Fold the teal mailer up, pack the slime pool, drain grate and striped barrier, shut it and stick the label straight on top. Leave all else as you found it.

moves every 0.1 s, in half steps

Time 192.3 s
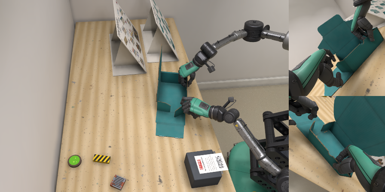C546 R558734493509600502402509484000t516540624i517552624m506550625r488545621l473549610e646688547 L553733449451582529570557457025t516481606i516426608m507456574r490460566l479461559e643736361

Rt498532483r500498499 L479534511500518500500
L469516522500528500500
L466502530500534500500
L469498536502536499500
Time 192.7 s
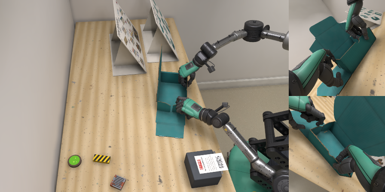C546 R558734493509600502402509484000t515540624i517552624m506550625r488545621l473549610e646688547 L547736454458582538560557444025t516481606i516426607m507456574r490460566l479461559e635729357

L476498541502538499500
L485498546500538500500i500499500
L495500547500536500500
Rt497532483i502482492m499489494 L503500547499536498500
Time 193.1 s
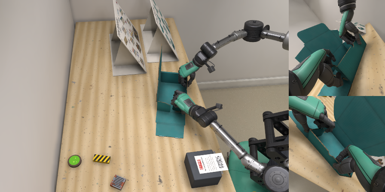C546 R558734493509600502402509484000t515540624i517553624m506550625r488545621l473549610e646688547 L545736464469582548543557430026t516481606i516425607m507456574r490460566l479461559e622717356

L513500545501536497500t501499500
L522500545502536499500
R502514499i499484492m503491495 L532502542502536499500
L538500537502536499500
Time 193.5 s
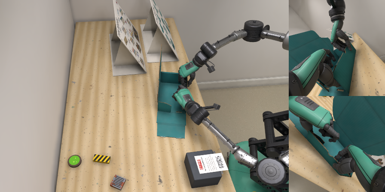C546 R558734493509600502402509484000t516539624i522553625m505549625r488545621l473549610e646688547 L550736472482582555524557422025t515481606i516425607m507456574r490460566l479461559e616714361

Ri498485493 L532500524502526499500
Ri497487494m499491495 L517502516500512500500t503500500
hold
Lt503500500
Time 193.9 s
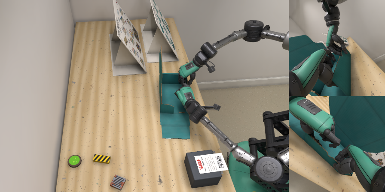C546 R559734493509600502402509484000t514539624i520552624m504550625r487546621l473549610e646688547 L554736474487582556517558420025t516481606i516425607m507456574r490460566l479461559e616715365

Ri499485493
Lt503500500
Ri501484492r501496498
Ri503483492 L501478502
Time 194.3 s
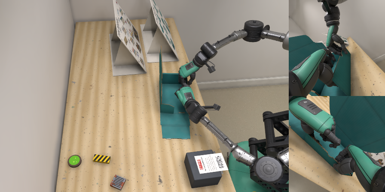C546 R558734493509600502402510484000t514539624i522552624m504549625r487546621l473549610e646688547 L554735474487582556517557420025t517481606i516425607m507456574r490460566l479461559e616715365

Ri501485493 L501444502
Ri497489495 L499424489497498499500
Ri499487494 L497430472494494496500e486454467
L495452445486490494500
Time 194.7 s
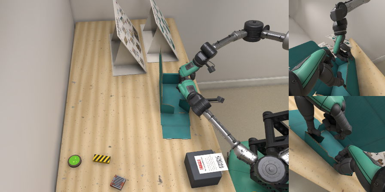C546 R558734492509600502402509484000t514539624i521552624m504550625r487547621l473549610e646688547 L554721471487584553519555419025t519481606i516425607m507456574r490460566l479461559e613709361

L490480418479486490500t498500500
L489500402475484490500
L491510402475484490500
L492522403475484490500t499500500
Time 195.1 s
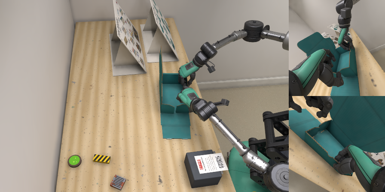C546 R558734492509600502402509484000t514539624i521552624m504550625r487547621l473549610e646688547 L553722450488592537532539414025t517481606i516425607m507456574r490460566l479461559e616701349

L491534406475484490500
L491548411478486491500e525476461
L492554417478488491500
L492554426480488492500
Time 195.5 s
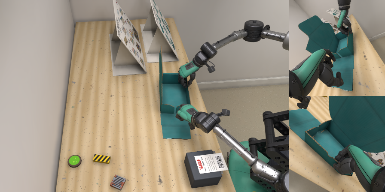C546 R558734492509600502402509484000t514539624i521552624m504550625r487547621l473549610e646688547 L551732431491597521543522413025t517481606i516425607m507456574r490460566l479461559e622696340

L493550436481488494500
L494536452487492496500
L495524467492496497500
L498514483495498498500
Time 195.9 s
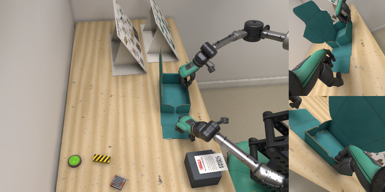C546 R558734492509600502402509484000t514539624i521552624m504550625r487547621l473549610e646688547 L551739422493599512548514413025t517481606i516425607m507456574r490460566l479461559e625695337

hold
Rt500533483m501491495r502495497 L497502499
hold
hold
hold
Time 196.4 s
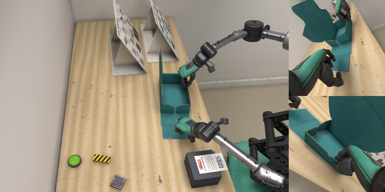C546 R558734492509600502402509484000t514539624i521552624m503550625r488547621l473549610e646688547 L550739421493599511548513413025t517481606i516425607m507456574r490460566l479461559e625695337

Rr500496498
hold
L496502502
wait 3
L490524503499502498500
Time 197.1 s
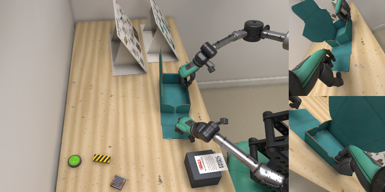C546 R558734492509600502402509484000t514539624i521552624m503550625r487547621l473549610e646688547 L550739421493599511548513413025t517481606i516425607m507456574r490460566l479461559e625695337

R501514502 L483544506499506498500
L487544506
L492528502
L498520501
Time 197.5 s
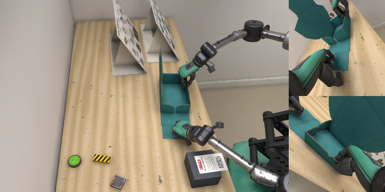C546 R558734492509600502402509484000t514539624i521552624m503550625r487547621l473549610e646688547 L548746422494599511546513412025t517481606i516425607m507456574r490460566l479461559e623698340

L500518500
Ri499486494r502495497
L497506499
hold
hold
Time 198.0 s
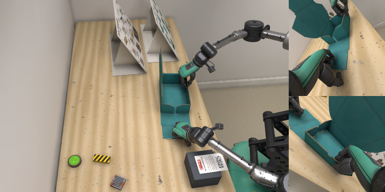C546 R558734493509600502402509484000t514539624i521553625m503550625r488547621l473549610e646688547 L548748422494599511546513412025t517480606i516425607m507456574r490460566l479461559e623699340

Rt501532483r501496498 L498504501
hold
L498502510
L498502519
L498502523
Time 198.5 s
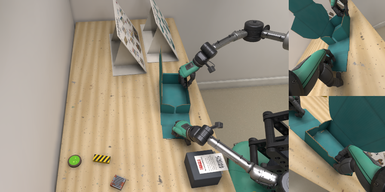C546 R558734493509600502402509484000t514540624i521553625m503550625r488547621l473549610e646688547 L548748424494599511546512412026t516482606i516425607m507456574r490460566l479461559e623699341

L498504523502500499500t501500501
L501504520
L501504515t503498500
hold
Lt505496499
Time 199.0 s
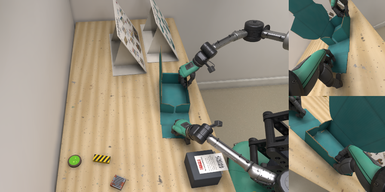C546 R558734493509600502402509484000t514540624i521553625m503550625r488547621l473549610e646688547 L548748425494599511546512412028t514484607i516425607m507456574r490460566l479461559e622700342

hold
L501506511t506495498
L503504510t506494498
L503502510502500499500t507494498
L501496511t507494498
L502492513t508494498
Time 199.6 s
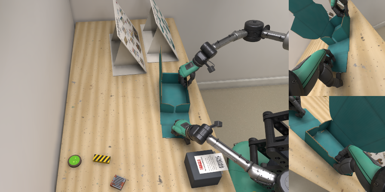C546 R558734493509600502402509484000t514539624i521553625m503550625r488547621l473549610e646688548 L548748425494599511546512412027t515482607i516425607m507456574r490460566l479461559e622700342

L503488514t507494498
R502514495 L503484514t506494497
Rt503532484r500496498 L502480517
L502474521t505493497
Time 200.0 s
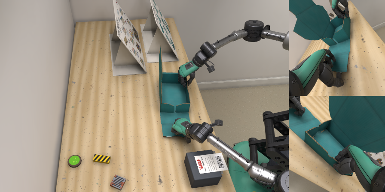C546 R558734494509600502402509484000t514539624i521553625m503550625r488547621l473549610e646688548 L548745425494599511546512412026t517482607i516425607m507456574r490460566l479461559e622699342

L502468526
L502464535503500501500e486488507
L502460544504500500500t505494497
Rt506533483i499484492 L503464552504498500500t505494497
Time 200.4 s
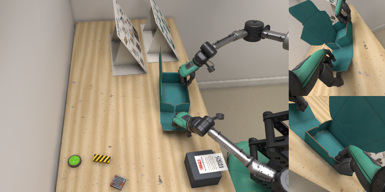C546 R558734494509600502402509484000t514539624i521553625m503550625r487547621l473549610e646688548 L548737429494599512545514412025t517480606i516425607m507456574r490460566l479461559e619696342

L503472559504498500500
L502488562503500501500t503497499
L501498555503500501500t502501501
L500514540503498501500t501503502
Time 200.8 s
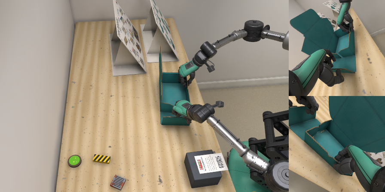C546 R558734494509600502402509484000t515539624i521552625m503550625r488547621l473549610e646688548 L548731441493599514545516412018t520474602i516425607m507456574r490460566l479461559e615697348

L501526524t501505503
L502530513t500506504
L499524507t499506503
Lt498504502
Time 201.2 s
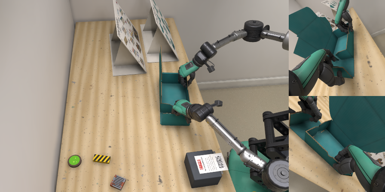C546 R558734493509600502402509484000t515539624i521552625m503550625r488547621l473549610e646688548 L548735444493599515546516413024t520480606i516425607m507456574r490460566l479461559e614699350

L499504503501500502500t497503501
hold
hold
hold
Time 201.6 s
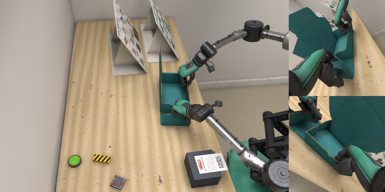C546 R558734493509600502402509484000t515539624i521552625m503550625r488547621l473549610e646688548 L548736444492599515546517413027t517483607i516425607m507456574r490460566l479461559e615699350

Lt500499500
Rt503533483 L497502499t499499500i500505500
L496502496496500502500
L496502493494500501500i501505500
L496502491494500501500i501505500
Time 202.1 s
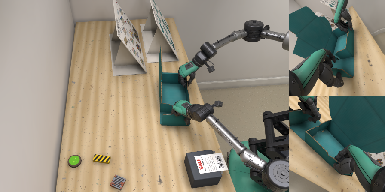C546 R558734493509600502402509484000t515539624i521552625m503550625r488547621l473549610e646688548 L548736443491599513545515412024t516482607i517430607m507456574r490460566l479461559e614699350

L496504491495500503500i501505500
L496504491495500503500i500505500
L496504493495500503500i500505500
L496504493494500501500i500505500
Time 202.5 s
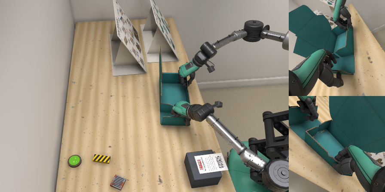C546 R558734493509600502402509484000t515539624i521552625m503550625r488547621l473549610e646688548 L547736441490599509545513412021t516482607i518436608m507456574r490460566l479461559e614698350

L496504493492500502500i501505500
L496504493493500504500i501505500
L496504493495500503500i501505500
L496502491495500503500i500505500
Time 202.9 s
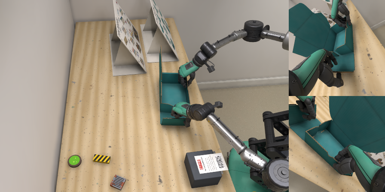C546 R558734493509600502402509484000t515539624i522552625m503550625r488547621l473549610e646688548 L547737440488599505545510411018t516482607i519442608m507456574r490460566l479461559e614698350

L496502491494500501500i500505500
L496502491494500501500i500505500
L497502495496500502500t500498499i500501499
L498502496t500493498i501503497m500500499r500500498l500500499
